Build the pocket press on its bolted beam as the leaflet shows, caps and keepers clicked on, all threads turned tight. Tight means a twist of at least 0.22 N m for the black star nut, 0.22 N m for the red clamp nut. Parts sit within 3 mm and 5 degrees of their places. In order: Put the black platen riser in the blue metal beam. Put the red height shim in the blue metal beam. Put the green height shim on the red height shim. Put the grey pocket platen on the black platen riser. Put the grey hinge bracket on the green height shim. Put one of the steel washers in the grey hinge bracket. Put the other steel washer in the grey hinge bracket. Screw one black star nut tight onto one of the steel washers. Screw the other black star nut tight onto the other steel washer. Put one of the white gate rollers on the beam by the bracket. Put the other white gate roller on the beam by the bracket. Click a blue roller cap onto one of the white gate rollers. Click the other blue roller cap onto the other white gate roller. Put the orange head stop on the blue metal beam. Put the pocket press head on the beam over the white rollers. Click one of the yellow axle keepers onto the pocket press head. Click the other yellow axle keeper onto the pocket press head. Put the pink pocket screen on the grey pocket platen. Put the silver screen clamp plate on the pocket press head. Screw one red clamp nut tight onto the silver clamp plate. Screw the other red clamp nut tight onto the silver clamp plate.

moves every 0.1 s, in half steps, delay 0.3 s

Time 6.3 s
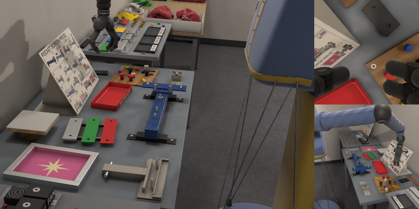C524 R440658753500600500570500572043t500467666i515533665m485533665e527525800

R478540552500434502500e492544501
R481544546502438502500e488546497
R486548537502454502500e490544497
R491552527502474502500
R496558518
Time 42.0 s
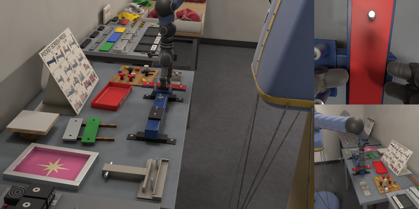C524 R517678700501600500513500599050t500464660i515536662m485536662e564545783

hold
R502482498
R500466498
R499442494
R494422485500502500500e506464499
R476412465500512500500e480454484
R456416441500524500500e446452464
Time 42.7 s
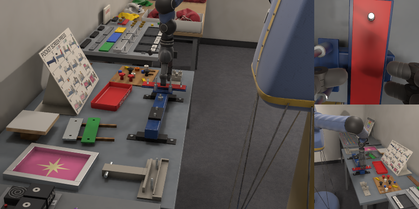C524 R517674700501600500513500599050t500463661i515536662m485536662e565544784

R438444419502536498500e411462448
R426470404500544498500e391474428
R423490397500546500500e390488424
R422494399500546500500e398496423
R424496399500546502500e402500417
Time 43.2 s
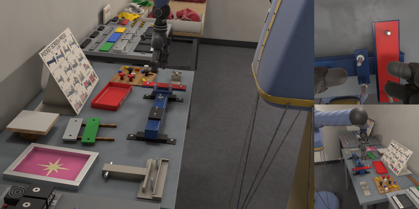C524 R506656687501600500532500595050t500463661i515536662m485536662e554532777

R426498400500546502500e412504420
R424496399500544502500e418506419
R424496399500544502500e423510415
R422496399500544502500e427510412
R422498399500544502500e433516414
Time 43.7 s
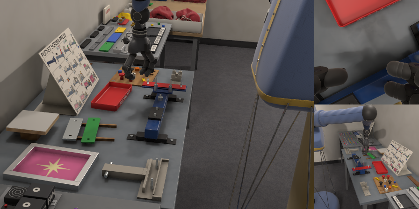C524 R485655661501600500568499573050t500463661i515536662m485536662e526530754

R424498399498546502500e438492403
R424498399498546502500e443478395
R424498401500546502500e447494398
R428504404500546502500e450520402
R439520417500542502500
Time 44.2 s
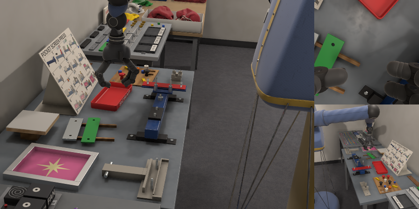C524 R464655635501600500592499539050t500463661i515536662m485536662e506530729

R451536434500538504500
R465548456500524504500
R477554469
R488560481
R493564489
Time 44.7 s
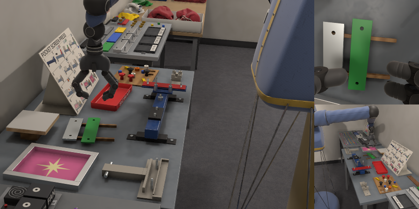C524 R447661613501600500600499502050t500463661i515536662m485536662e494534704

R499564494
R502562496
R502552500
R502538500e497522494
R502518498e498512496
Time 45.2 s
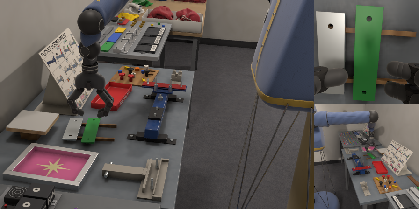C524 R444678610500600500600500501050t500463661i515536662m485536662e490546697

Re498506496
hold
hold
hold
hold
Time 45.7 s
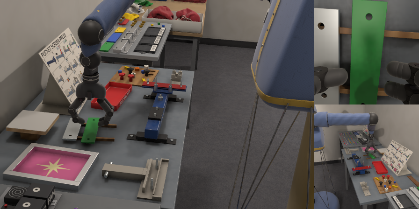C524 R444685610500600500600500501050t500463661i515536662m485536662e489551696

R502508500
R504520500
R504528500
R502526498
R502520498
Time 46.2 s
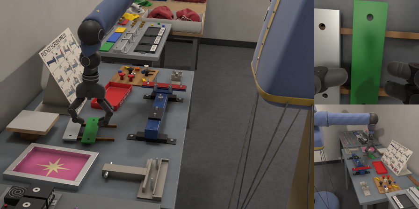C524 R444686610500600500600500501050t500463661i515536662m485536662e489551696

R502510498
R504504498
R506504499
hold
R504502498
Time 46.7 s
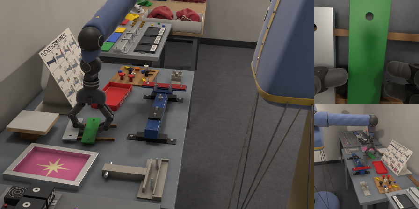C524 R445691610500600500600500501050t500463660i515536662m485536662e489555696

hold
Rt500504499i500492498m500492498
Ri500490498m500490498
Rt500504499
Rt500498500i500499499m500499499
Rt500502499i500498498m500498498
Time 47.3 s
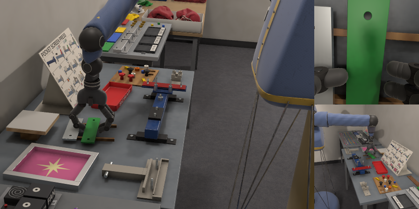C524 R445692610499600500600501501048t500464660i515534662m485534662e489556696

Ri500498499m500498499
Rt500503498
Rt500504498i500497499m500497499
hold
Rt500505498i500496499m500496499
hold
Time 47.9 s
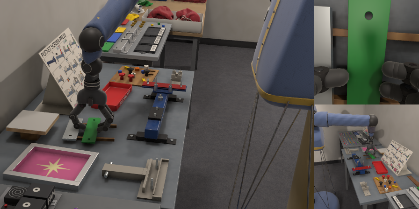C524 R445692610500600500600500501041t500465659i515529660m485529660e489556696

hold
Rt500506498i500495499m500495499
R502498498
Rt500507497i500494498m500494498
R502496498
Rt500508497m500493498
hold
Rt500509496i500493497m500493497
R502494498
Rt500510496i500492497m500492497
hold
Rt500511495i500491497m500491496
hold
Rt500513494m500490496
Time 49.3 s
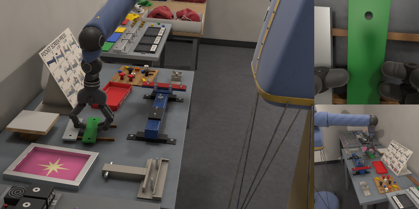C524 R445691610500600500600500501041t500465659i515529660m485529660e489555696

hold
Ri500490496m500489496
hold
R502496498t500514494i500489495m500488495
hold
R500494498t500515493i500488495
hold
Rt500516493i500487495m500487495
R502496498
Rt500517492m500486494
hold
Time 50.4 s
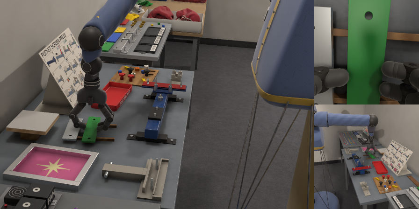C524 R445691610500600500600500501041t500465659i515529660m485529661e489555696

Rt500518491i500486494m500485493
hold
Rt500519491i500485494
R502494498
R502490498t500520490i500484493m500484493
R502482498
R502472498
R500454498t500522489i500483493m500483492
R500430498
R504404500e505440511
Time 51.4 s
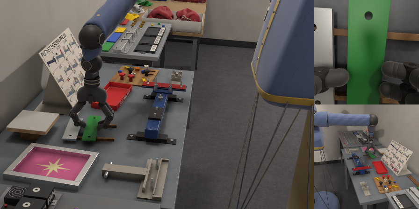C524 R445689610500600500600500501041t500465659i515529660m485528661e489554696

R509384507e510426519
R522386522500492498500e517428532
R539408544500480498500
R557442568502466498500
R571470588502458498500
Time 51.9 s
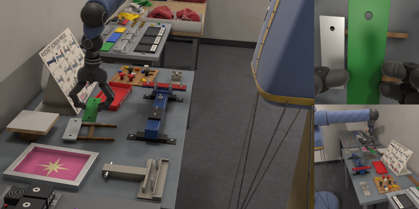C524 R446667611499600500600501502041t500465659i515529661m485529661e491541700

R580490599500452498500
R583496604500452498500e557482603
R583498604500452498500e562480597
R584498602502452498500
R586500602502452498500
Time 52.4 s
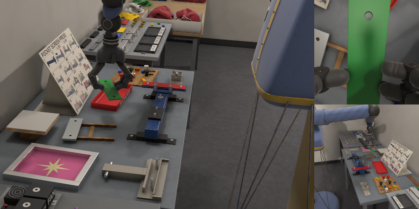C524 R463656632500600500593500536041t500465659i515529661m485529661e501529721

R583496604500452498500
R585498606500452498500e588498598
R583498604502452498500e591496592
R584498602502452498500e597500589
R584498602502454498500e609506592
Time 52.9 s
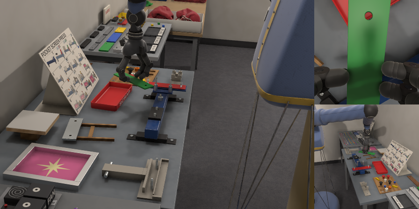C524 R485656660500600500569500572041t500465659i515529660m485529660e520525748

R582496601500454498500e617512589
R578496595500456498500e620518583
R566502581502460498500e602522565
R550512560502468498500e577522547
R532520538502478498500e549520529
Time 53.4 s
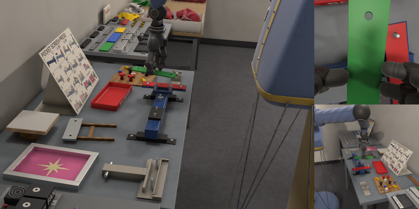C524 R506656687500600500533500594041t500465659i515529660m485529660e548526772

R520526522e526520517
R509528509e509520509
R506528503e505520507
R504522500e504516504
Re506508505
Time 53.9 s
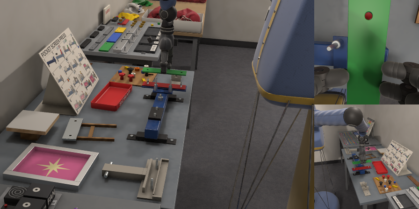C524 R516661700501600500513500599041t500465659i515529660m485529660e565531783

R500498498
hold
hold
hold
R502508498
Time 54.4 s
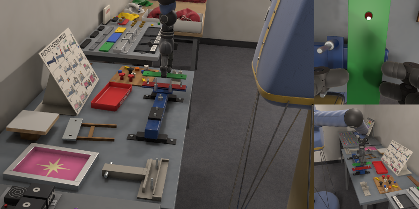C524 R516665700501600500513499599041t500465659i515529660m485529660e565533783

R502520500e505526507
R502522500e511536511
R502518500e511534509
R502512498
R502510496
R500512496
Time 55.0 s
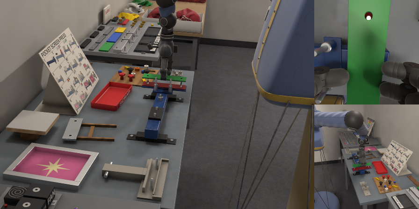C524 R516669701502600500513499599041t500465659i515529660m485529660e565537783

R500520498
R500522498
R500520498
R500510498
hold
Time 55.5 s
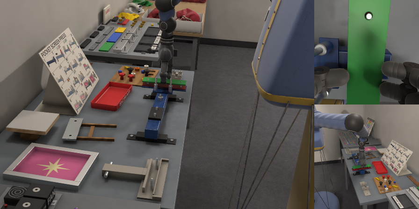C524 R517673701501600500513499599041t500465659i515529661m485529660e564541783

hold
Rt500517493i500487495m500487495
Rt500506497i500495498m500495498
Rt500499501i500501500m500501500
Rt500498503i500502500m500502500
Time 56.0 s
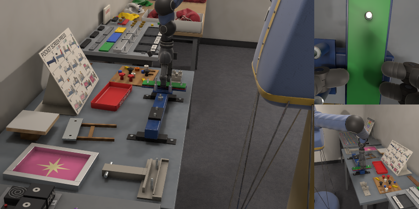C524 R517677701501600500513499599041t500465660i515529661m485529661e563542783

Rt500496506i500504500m500504500
Rt500497504i500507502m500507502
Rt500500499i500506501m500506501
Rt500502496
Rm500501500
Rt500500498
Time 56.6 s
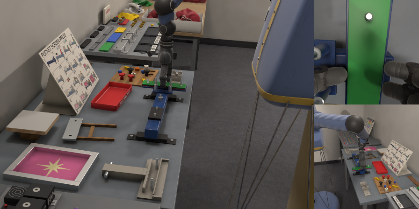C524 R516677701501600500513499599049t500462664i515533662m485533662e563542783

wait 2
R502488498
R502478498
R502472496
R502474496
R500484498
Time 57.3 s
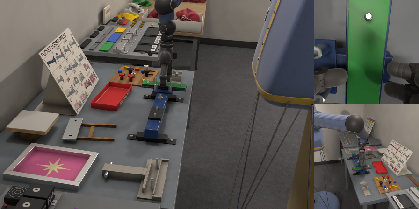C524 R516675701501600500513499599050t500463660i515536662m485536662e564542783

hold
hold
hold
Rm500501500
Rt500489506i500511506m500511506
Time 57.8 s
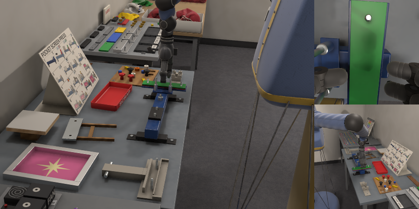C524 R516672701501600500513499599050t500463660i515536662m485536662e565540784

Rt500462511i500537511m500538511
Rt500440505i500559506m500559506
Rt500432490i500564494m500564494
Ri500544490m500544490
Ri500523491m500523491
Rt500492495i500512494m500512494
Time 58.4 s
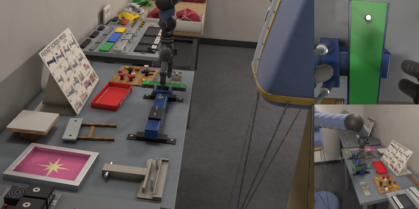C524 R516672701501600500513499599119t500429671i515570673m485570673e565540784

hold
R502494496t500503504i500496502m500496502
R500482496t500512511i500488508m500488508
R497468492t500513510
R479460472t500514511i500491507m500490507e477476487
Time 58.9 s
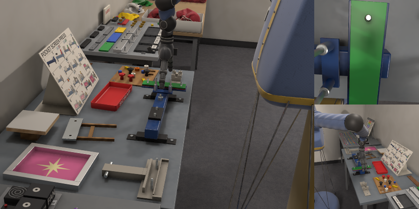C524 R516672701501600500513499599152t500381656i515618661m485618661e565540784

R459462449t500512508i500492505m500493505e445472470
R434476424t500504503i500492505m500493504e407476446
R419490409t500504503i500492505m500494504e391486432
R412496400t500502501i500497501m500497501e386490421
R414498400t500515506i500490504m500490504e394496418
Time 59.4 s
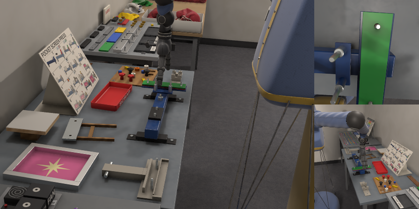C524 R512665696501600500513500599152t500398671i515604670m485604670e559536780

R416496400t500505502i500496502m500497501e403498415
R416496400t500512505i500490505m500491504e412500418
R414496400t500493497i500503499m500502500e415504410
R412498400t500493497i500504498e421506411
R412496400e429506412
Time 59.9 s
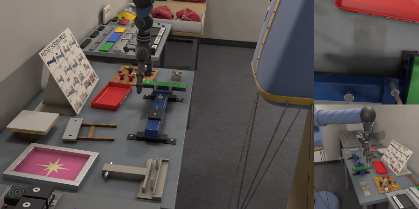C524 R489664671502600501513499599152t500409676i515593676m485594675e529532758

R414496402e432508404
R414496402m500501500e438508405
R412496402498500502500e442510401
R409498408
R403496413
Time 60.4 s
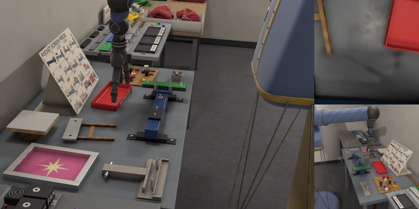C524 R466664646502600501513499599152t500402673i515596675m485595675e507533732

R398496421
R391496428
R386498439
R381498451
R378496461
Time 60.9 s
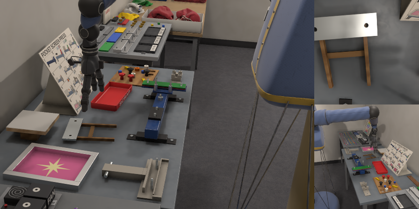C524 R440664622503600500513500599152t500402673i515596675m485596675e493535705

R377496465499500506500
R385502469
R396512475
R424528482
R453546489
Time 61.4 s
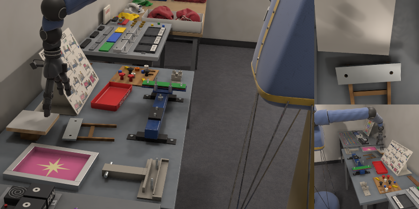C524 R409664609502600499513500599152t500402673i515596675m485596675e486540676

R478546500
R494538503502500504500
R499520506
R504508500
hold
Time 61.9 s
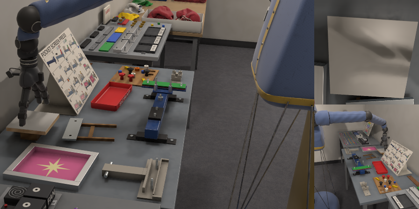C524 R391672604502600499513501599152t500402673i515596675m485596675e484551652

hold
hold
hold
hold
R504496500
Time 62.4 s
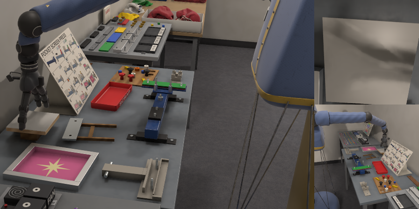C524 R390675605500600500513500599152t500402673i515596675m485596675e484553653

R506496503
hold
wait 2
R502508498
R502516500
R502524500
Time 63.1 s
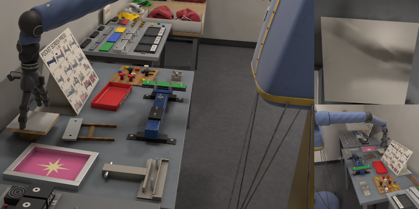C524 R390675605500600500513500599152t500402673i515596675m485596675e484553654

R502524500
R502522498
R502514498
hold
hold
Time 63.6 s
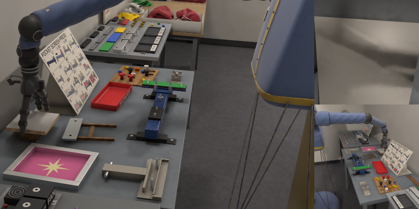C524 R390680606500600500513500599152t500402673i515596675m485596675e484556652

Rt500506504i500498502m500495503
R504498498t500507504i500497502m500494503
Rt500506503i500496503m500494503
Rt500504501i500494502m500494501
Ri500495502m500495500
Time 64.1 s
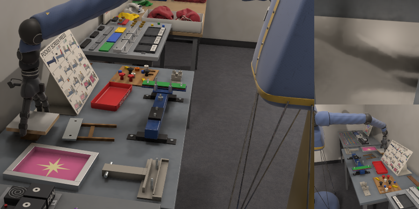C524 R390682606500600500513500599152t500403674i515596675m485596676e484558652

Ri500495501m500495500
Rt500501500i500494501m500496500
Rt500504500i500495500m500495500
Rt500504500i500496500m500501500
Rt500504499i500496499m500501500
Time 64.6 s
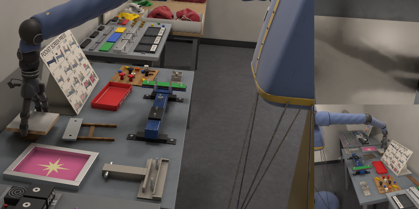C524 R390682606500600500513500599152t500410677i515587678m485585678e484558652

Rt500503501i500498501m500496501
Rt500513504i500489503m500487503
Rt500523506i500481505m500479504
Rt500527506i500478505m500478504
Rt500528505i500478504m500477504
hold
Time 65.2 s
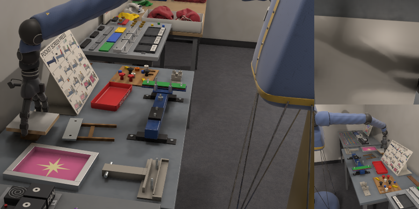C524 R390682606500600500513500599147t500414677i515583678m485583678e484558652

hold
R502488498i500478504
R502478498
R504466498
R504458500
R504458500
